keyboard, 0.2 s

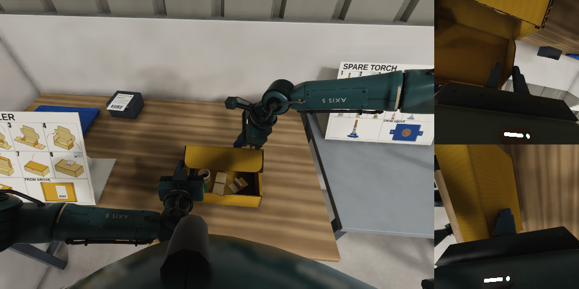R 62 466 420, -36 92 15, 6 -14 99, 0. L -87 498 369, 2 27 96, -100 5 1, 26. Base. Head -6 48. Camera 643, 0 74 67, 100 0 0

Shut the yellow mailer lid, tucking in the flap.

L> a1 f8 s11 k9 e2
